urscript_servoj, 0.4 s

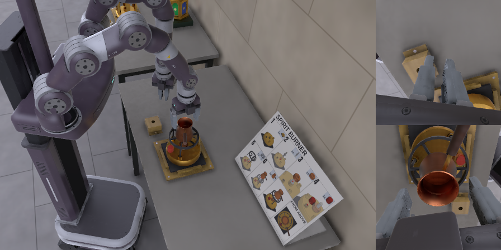R joints -29 42 15 90 0 32 82, 443 22 229, 0 0 -100, -80 -60 0, 86. L joints 10 24 53 103 -2 -1 -102, 317 234 139, 0 0 -100, 100 -6 0, 16. Torso joints 867. Base. Camera 546 -894 1222, -7 67 -74, 99 15 5
servoj([-0.5043, 0.7377, 0.2688, 1.5701, 0.0016, 0.5592, 1.4363]) # right
rq_move(22) # right
servoj([0.1720, 0.4272, 0.9275, 1.8021, -0.0288, -0.0142, -1.7782]) # left
rq_move(213) # left
set_torso([0.867])
set_base([0.000, 0.000, 0.0000])

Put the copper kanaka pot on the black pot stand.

servoj([-0.5342, 0.5760, 0.2049, 1.6158, 0.0011, 0.7402, 1.4667]) # right
servoj([0.1731, 0.4352, 0.9155, 1.8097, -0.0439, -0.0176, -1.7643]) # left
